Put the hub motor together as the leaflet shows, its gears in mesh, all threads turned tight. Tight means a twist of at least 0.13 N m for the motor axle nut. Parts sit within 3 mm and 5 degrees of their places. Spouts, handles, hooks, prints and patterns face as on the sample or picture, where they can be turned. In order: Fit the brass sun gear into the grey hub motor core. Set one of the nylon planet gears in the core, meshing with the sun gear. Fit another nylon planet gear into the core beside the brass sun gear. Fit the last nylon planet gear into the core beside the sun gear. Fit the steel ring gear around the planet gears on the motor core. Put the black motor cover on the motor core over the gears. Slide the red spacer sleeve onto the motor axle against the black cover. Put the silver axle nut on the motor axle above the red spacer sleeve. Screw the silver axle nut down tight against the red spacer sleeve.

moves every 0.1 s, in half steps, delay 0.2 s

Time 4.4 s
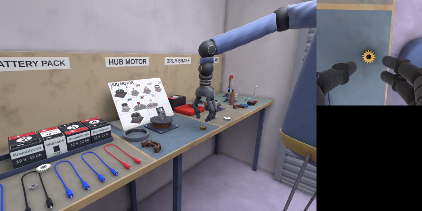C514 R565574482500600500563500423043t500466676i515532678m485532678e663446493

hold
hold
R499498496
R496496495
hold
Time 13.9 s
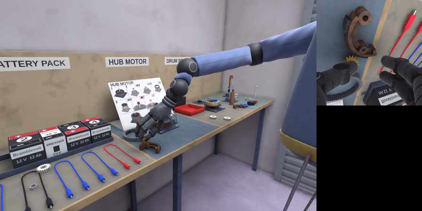C514 R485578432443582501444462426040t500468676i515530678m485530678e628489485

R488490516495516468500
R493492519494518464500
R495494520496518464500
R497498519496518464500
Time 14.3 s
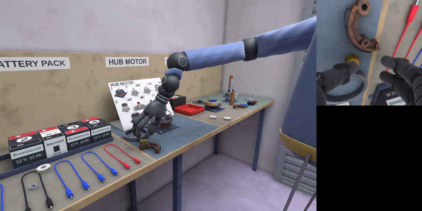C514 R483578436455590502434469432040t500468676i515530678m485530678e616482482

R498500517494518464500e413460455
R500504515494518464500e410440450
R499504511497516466500e412432443
R498502507498514469500
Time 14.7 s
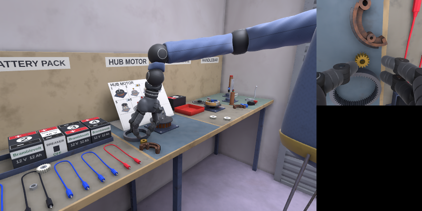C514 R483578440480598501419484443040t500468676i515530678m485530678e599473474

R497500505499508482500
Re481482484
R504498499e493484496
Re496486499
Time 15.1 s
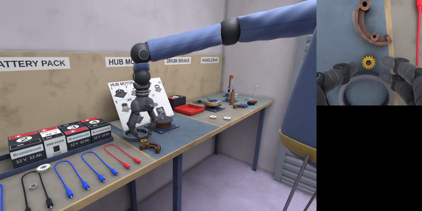C514 R483579442500600500413500451040t500468676i515530678m485530678e585464464

hold
hold
hold
hold
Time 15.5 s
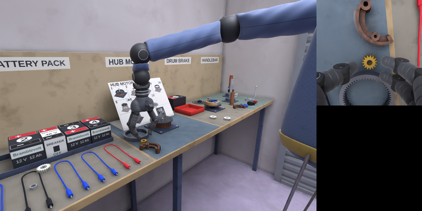C514 R484579442501600500413500451040t500468676i515530678m485530678e584461464

hold
R504496499
hold
R502498499
hold
